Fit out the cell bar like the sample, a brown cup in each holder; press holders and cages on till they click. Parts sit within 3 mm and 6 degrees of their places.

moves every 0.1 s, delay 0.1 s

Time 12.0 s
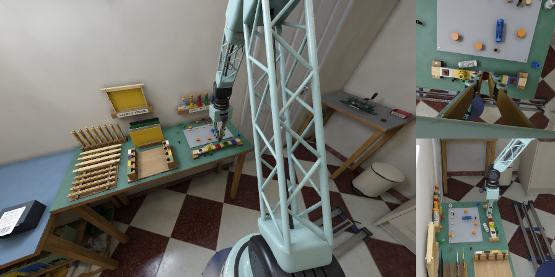C541 R519655428501600502593499536017e528475358

R497511496
hold
R500501500
hold
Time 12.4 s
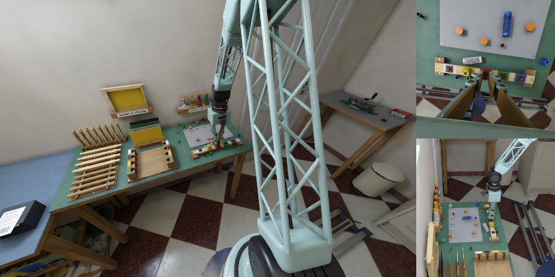C541 R518658426500600500593500536017e528476360

hold
R500503500
R500506500
R500508500
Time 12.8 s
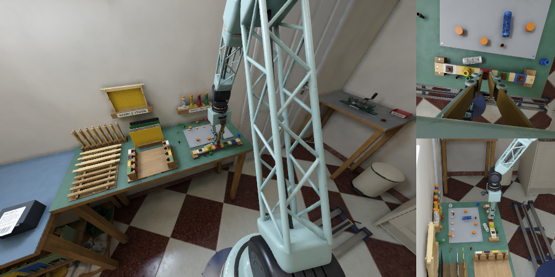C541 R518659426500600500593500536017e528477360

R500508500
R500510500
R500514500
R500517500
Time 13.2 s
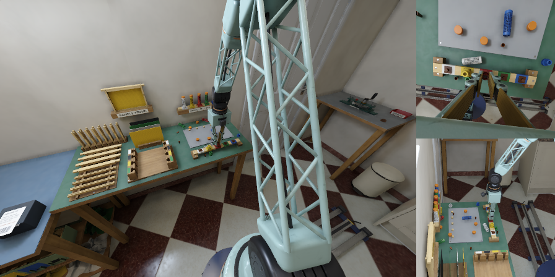C541 R518661426500600501593500536017e527478362

R500518500
R500515500
R500513500
R500506500
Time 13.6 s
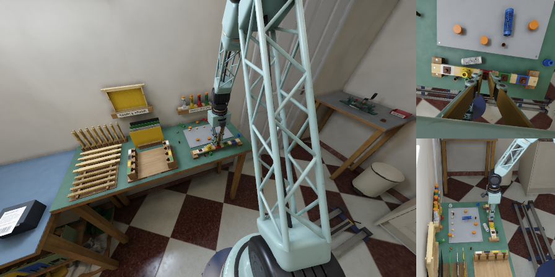C541 R518662427500600500593500536017e527479363

R500500500
R500498500
hold
hold
R500498500500499500510
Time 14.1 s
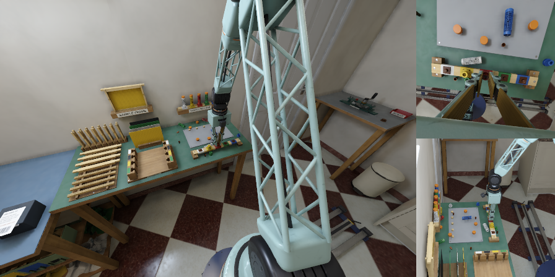C541 R518662426500600500593500536017e527479362

hold
hold
hold
R501495501
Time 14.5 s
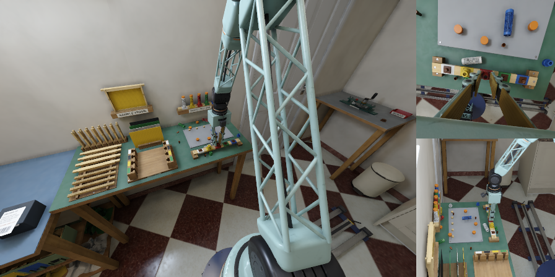C541 R518662426500600500593500536027e528478362

R504486503
R513483510
R527490522
R539499532499501500512
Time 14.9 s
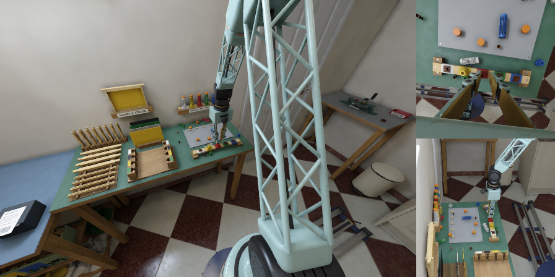C541 R522656429500600501593500537027e530476360

R545504536
R546504537
R547505538
R546505537
